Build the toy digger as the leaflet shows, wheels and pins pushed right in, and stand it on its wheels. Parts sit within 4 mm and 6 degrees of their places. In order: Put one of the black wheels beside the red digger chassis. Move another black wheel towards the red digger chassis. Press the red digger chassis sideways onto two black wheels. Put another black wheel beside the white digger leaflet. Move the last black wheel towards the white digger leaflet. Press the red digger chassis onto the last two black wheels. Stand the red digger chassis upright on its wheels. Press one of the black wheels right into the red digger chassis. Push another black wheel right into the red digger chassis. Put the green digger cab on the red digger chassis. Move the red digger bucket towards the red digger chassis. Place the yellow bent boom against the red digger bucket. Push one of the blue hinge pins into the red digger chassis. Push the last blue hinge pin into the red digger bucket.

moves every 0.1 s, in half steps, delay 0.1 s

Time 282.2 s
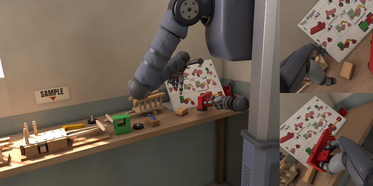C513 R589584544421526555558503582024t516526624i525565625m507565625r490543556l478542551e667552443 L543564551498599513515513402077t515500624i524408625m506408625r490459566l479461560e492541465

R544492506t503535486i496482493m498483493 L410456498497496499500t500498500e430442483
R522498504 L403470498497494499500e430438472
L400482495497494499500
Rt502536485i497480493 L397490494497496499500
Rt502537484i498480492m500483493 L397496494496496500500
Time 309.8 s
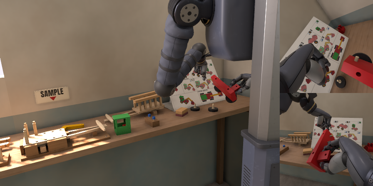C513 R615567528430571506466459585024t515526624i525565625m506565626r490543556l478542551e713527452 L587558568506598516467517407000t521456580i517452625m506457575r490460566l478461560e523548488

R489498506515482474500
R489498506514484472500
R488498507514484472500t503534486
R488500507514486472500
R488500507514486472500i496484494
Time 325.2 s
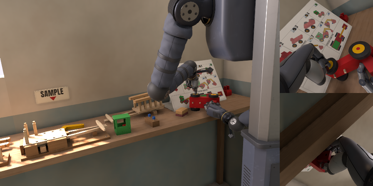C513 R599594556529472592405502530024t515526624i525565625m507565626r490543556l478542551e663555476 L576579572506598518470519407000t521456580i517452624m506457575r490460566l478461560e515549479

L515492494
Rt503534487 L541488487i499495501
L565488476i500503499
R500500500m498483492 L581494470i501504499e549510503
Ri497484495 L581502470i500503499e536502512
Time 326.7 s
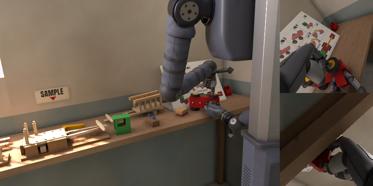C513 R599594557528472592405503530023t516526624i524565625m507565625r490543556l478542551e663555476 L599579564508598520470521407000t521457581i518457623m506457575r490460566l478461560e528552480

Rt502536485i497483494m498482491 Li498490503
hold
R498486501 L497532495i498490503
R498458501t502538484i497482494 L497500495i498489504
R499440503t500539483i497481493 L497474499i498490503
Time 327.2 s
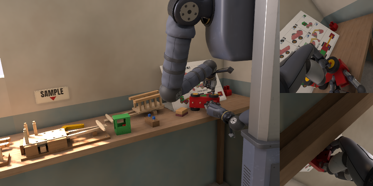C513 R599592556528473592405504530023t518526624i524565625m505565625r490543556l478542551e666555474 L599578563507598517470519407000t521457580i517449626m506457575r490460566l478461560e528552481

R499440503 L497464499i499497501
R498460501m501480491 L497472495i500501500
R498476501 L497490495
Li500504499
L499508498i501506499
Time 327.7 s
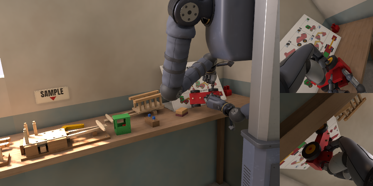C513 R599583556528473592405503530024t515526624i525564625m507566626r490543556l478542551e670554472 L599571563506598517470518406000t521456580i515441627m506457575r490460566l478461560e529551483

Rt502538484i497484495m498479490 Li501508498
Li501509498
Rt503536485i497485495 L500506496i501509498
Re503506501 Li501509498e496506505
Rt502535486m498480490e506516499 Li502510497e498514508
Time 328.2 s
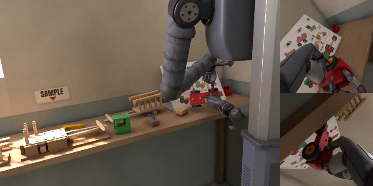C513 R599583556528472592405503530024t515526624i525564625m507566626r490543556l478542551e670555472 L599571564506598517470518406000t521456580i516445627m506457575r490460566l478461560e528552484

R501494506e512524496 Li502511497e500522509
Re513528495 L502506495i502512496e503528510
Re513532495 Li502512496e506532511
Rt503537485e513534495 Li502513495e506534511
Re512534496 Li502513495e504534512
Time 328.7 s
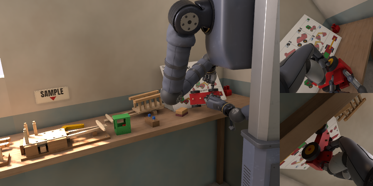C513 R599584556528473592405503530024t515526624i524564625m507566626r490543556l478542551e673563470 L599571564506598518470519406000t521456580i517449625m506457575r490460566l478461560e529559487

R499494507e510534497 Li502513495e504532512
Re508530498 Le504528512
Re506524499 L499510494i502512495e504522507
Re504516500 Li502512495e502516504
R503494505
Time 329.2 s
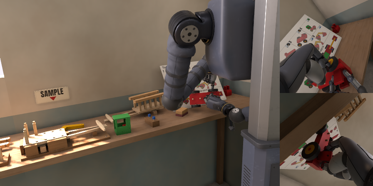C513 R598584556528473592405503530024t516526624i524564625m507566626r490543556l478542551e675570468 L599571564506598518470519406000t521456580i517452625m506457575r490460566l478461560e531566490

hold
hold
hold
R503482510491498500500 L473510487e466500496
R506468515481496499500 L444510480496498500500e443500483
R507454517475494500500t503538484m498478490 L419514473496494500500e432502466
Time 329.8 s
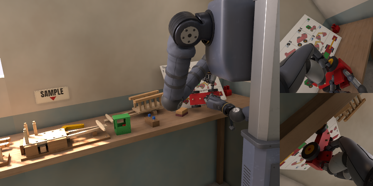C513 R599583556527478594404506528024t515526624i524564625m508567625r490543556l478542551e676570465 L595570563506598518470519406000t521456580i517452625m506457575r490460566l478461560e525566490

R508446519471492502500t505540482i496482493m497478490 L405518467494494501500
R506456515469488501500t506541481i497481493m497477490 L403508473497494499500i500501500
R504468512470488500500 L407500475497494499500i499495502
R505476513470488500500i497480492m498476489 L408500477497494499500i499494502
R505482513468488499500i496481493m497476489 L408500477497494499500i499494502
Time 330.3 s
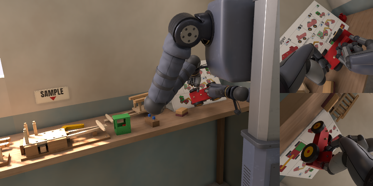C513 R600573561518504598402512517024t513527624i525563625m508568626r490543556l478542551e683568469 L570572556506599515476516404000t521456580i518457623m506457575r490460566l478461560e505564476

R505486513465490498500t507540482m499477489 L404500474497494499500i499497501
R504488512466490500500t506540482 L404500474499494498500i500500501
R504490512466488500500 L406502474498494496500
R505492513466488500500t504539483i498481493m497478490 L406502474496494497500i500499500
R506492515466490500500 L405500476497494499500
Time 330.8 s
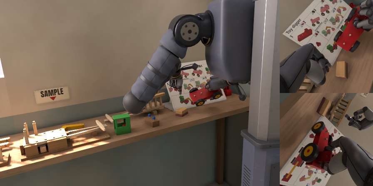C513 R601570564508535593401517502024t515526624i524564625m509567626r490543556l478542551e693559491 L544572549508599513482515403000t521456580i518455624m506457575r490460566l478461560e484552459

R506494515465490498500t504537484i497482494m497479491 L405500476497492499500i500498501
R504496516465490498500i497483494 L404502474497492499500
R504498516466490500500t505536485 L404502474499494498500
R506500515466488500500t504535486i497484494m498480491 L406500474499494498500
R506502515466488500500t504534487 L407500475497494499500i499499500
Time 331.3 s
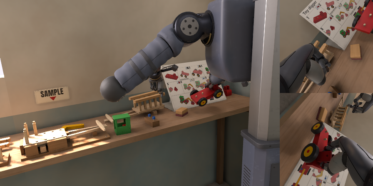C513 R602570568500563578402517487024t514526624i525564625m507567626r490543556l478542551e697547507 L518573542509599512488513402000t521456580i518453624m506457575r490460566l478461560e469531441

R506504515466490500500t504533487 L407500475497492499500
R504506516466490500500 L404500474497492499500
R504508516466490500500 L404502474497494499500
R504512516465490498500t504534487i498483494 L404502474499494498500i500498501
R505520518465490498500t504535486 L410500476499494498500e516498462
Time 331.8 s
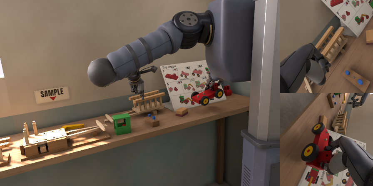C513 R603573572494584554404511473024t514526624i523564625m507567626r490543556l478542551e695540517 L492573535510599511494511401000t521456580i518455624m506457575r490460566l478461560e468519427

R502526517466488500500 L417500477497494499500e520514469
R501532515469490501500 L436502482498494501500e521526480
R503532514470492500500 L457502487498496501500e514520488
R504526512477492499500 L477500492
R502518508484494500500t504534487
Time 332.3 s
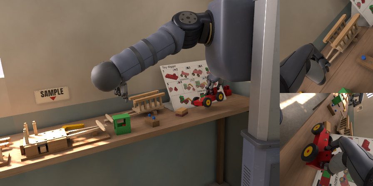C513 R604582576491596526408502462024t514527624i524564625m507567626r490543556l478542551e687539524 L474573530510599510499510401000t521456580i518453624m506457575r490460566l478461560e472523422

R502510504491498500500 L500500500500500500500
hold
hold
hold
hold
R500506500500506500500
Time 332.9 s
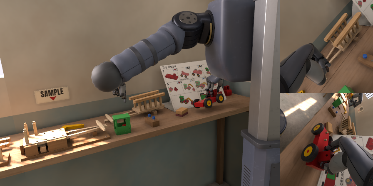C513 R604584576491597521408500460024t514526624i524564625m507567626r490543556l478542551e685539524 L474573530510599510499510401000t521456580i518453624m506457575r490460566l478461560e472523422

R500514500500514500500
R498522501498518501500
R496526502498520501500
R496524502500520500500
R498522501501516502500
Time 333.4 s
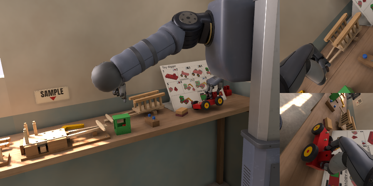C513 R604589577494598521404500473024t514526624i524564625m507567626r490543556l478542551e686542522 L474573530510599510499510401000t521456580i518453624m506457575r490460566l478461560e471523422

R500520500
R503518501t504537485
R501514502499502498500t504538484i497484494m499481492 L501500502
hold
R501506502499500498500t504539483i497483493
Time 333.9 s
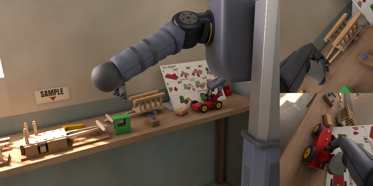C513 R604592577494597522402499479024t513525624i523563625m507566625r490543556l478542551e686543520 L474573530510599510499510401000t521456580i518453624m506457575r490460566l478461560e472523422

Rt505539483
R500500500500500500500m499480492
hold
hold
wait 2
R500498500500500500500
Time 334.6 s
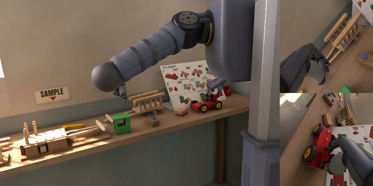C513 R604592577494597522402499479024t513526624i523563625m509566625r490543556l478542551e686543520 L474573530510599510499510401000t521456580i518453624m506457575r490460566l478461560e472523422

hold
hold
hold
R500502500t504530489i499486495m497485494
Rt501511498i500495499m499495499
R500500500t500499500i500501500m501500500
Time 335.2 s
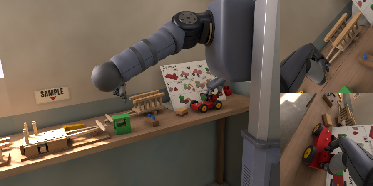C513 R604592577494597523402498479025t513525624i523563625m508566625r490543556l478542551e686543520 L474573530510599510499510401000t521456580i518453624m506457575r490460566l478461560e472523422

Rt500498500i499502500m501502500
Rt500498500i499503500m501503500
Rt500497500i500504500m500504500
Rt502491499i501511500m499510499r500500503l500499502
Rt502494500m498507500r500499504l500498505
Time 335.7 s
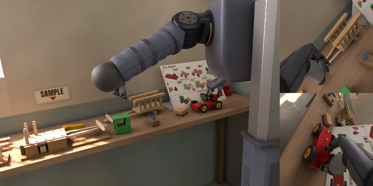C513 R604592577494597522402499479037t513519624i523570625m509573625r490543557l478541552e686543520 L474573530510599510499510401000t521456580i518453624m506457575r490460566l478461560e472523422

Rr500498507l500499504
Rt501500500r500499504
Rt501501500m499500500r500501503l500500502
Rr500500502
Rr500500502
Rl501500502
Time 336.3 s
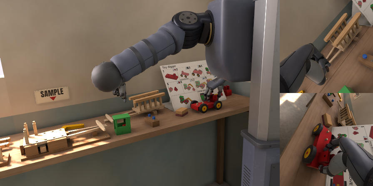C513 R604592577494597522402499479045t515517624i523577625m506577626r490541565l478540558e686543520 L474573530510599510499510401000t521456580i518453624m506457575r490460566l478461560e472523422

Rr500500501
Rr500499501
Rr500499501l500499501
Li499499500
Lt500499508i499491503m500500504
Lt498508529i499477504m499496521
Lt496532542i503454503m499475541
Lt495551532i505453499m501452542l501500500
Lt497544513i504469497m501444525
